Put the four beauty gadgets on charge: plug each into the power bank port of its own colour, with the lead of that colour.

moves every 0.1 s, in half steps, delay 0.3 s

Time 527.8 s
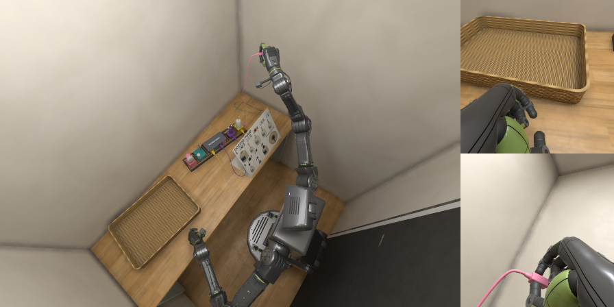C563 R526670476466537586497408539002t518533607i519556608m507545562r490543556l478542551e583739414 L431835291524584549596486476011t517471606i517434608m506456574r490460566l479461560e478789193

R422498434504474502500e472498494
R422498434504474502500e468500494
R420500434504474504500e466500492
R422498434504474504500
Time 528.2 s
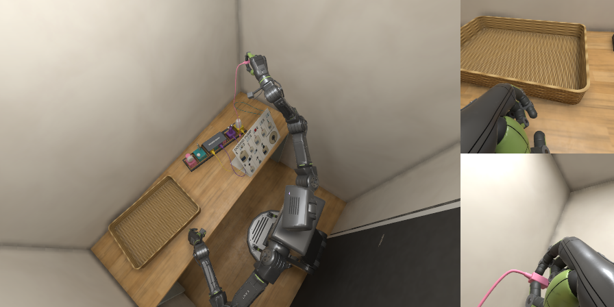C563 R508669461451535580491407535002t518533607i519556608m507545562r490543556l478542551e577739413 L431835291524584549596486476011t517471606i517434608m506456574r490460566l479461560e478789193

R422504434504472502500
R430508428506470504500
R440520422508470504500
R454532420508468506500e494528512
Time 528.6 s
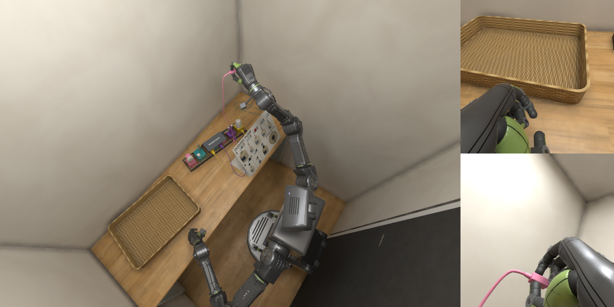C563 R490669446436531571487406530002t518533607i519556608m507545562r490543556l478542551e570739412 L431835291524584549596486476011t517471606i517434608m506456574r490460566l479461560e478789193

R464542416508466506500
R470546416508468506500
R468548416508468504500
R468552418504470498500
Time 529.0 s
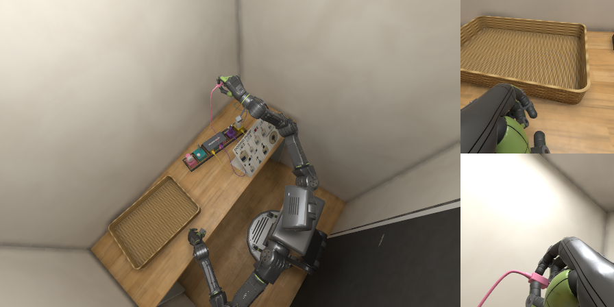C563 R476673429421526556484404522002t518533607i519556608m507545562r490543556l478542551e566743412 L431835291524584549596486476011t517471606i517434608m506456574r490460566l479461560e479789193

R468556422498472490500e496516504
R470558424494476484500
R472560426492478480500
R472564426490480478500
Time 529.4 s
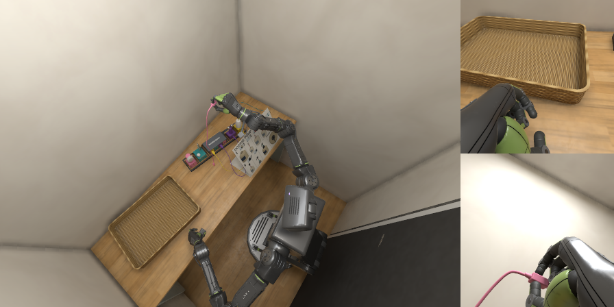C563 R468684410410522538482402513002t518533607i519556608m507545562r490543556l478542551e565751415 L431835291524584549596486476011t517471606i517434608m506456574r490460566l479461560e479789192

R470564426488480478500
R470564426488480476500e476500490
R470564428490480476500e476500490
R478566430490482478500t500513494e474504490
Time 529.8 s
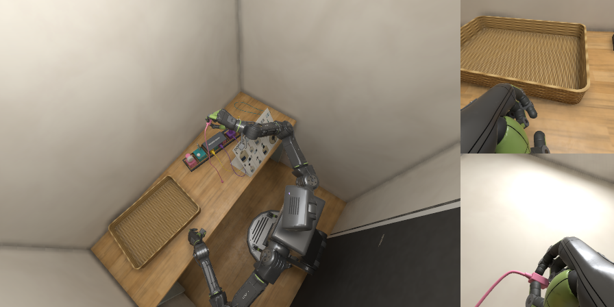C563 R461698394409535521467407514002t518533607i519556608m507545562r490543556l478542551e562752415 L431835291524584549596486476011t517471606i517434608m506456574r490460566l479461560e479789192

R484574434490482478500e478512494
R500584446492488480500e490518500
R514590456494492480500
R524592462494494482500
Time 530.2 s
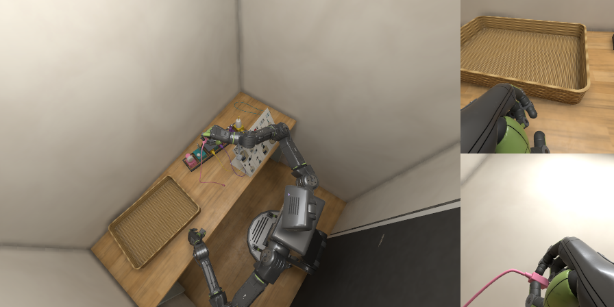C563 R454713377415552505449415515002t518533607i519556608m507545562r490543556l478542551e556753412 L431835291524584549596486476011t517471606i517434608m506456574r490460566l479461560e479789193

R526594466494496482500
R526594466496498482500
R524590466496498482500e502526506
R522580470496496484500e504518504
